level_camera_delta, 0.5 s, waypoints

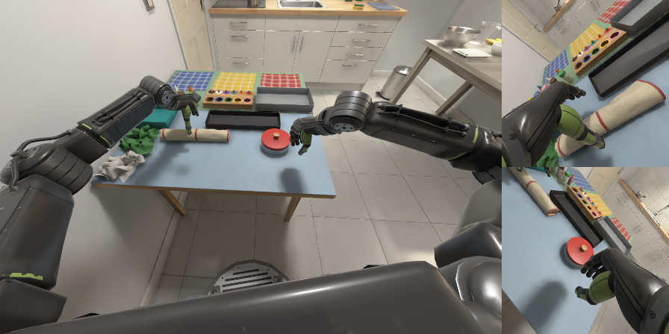R 156 399 391, 0 100 -1, -30 1 95, 28, tips 15 25 125, 21 69 125, 4 69 125, -13 68 122, -27 71 109. L -243 434 569, 1 100 5, -7 5 -100, 96, tips 19 11 124, 21 -102 125, 4 -106 126, -13 -108 121, -29 -105 102. Base. Camera 517, 0 79 61, 100 0 0

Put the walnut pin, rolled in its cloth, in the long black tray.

R500500500500499501499t500500500i500501500m500500500r500500500l500500500 L500511499500500500489t496492501i500503500m500509500r500510500l502503502 B500500500
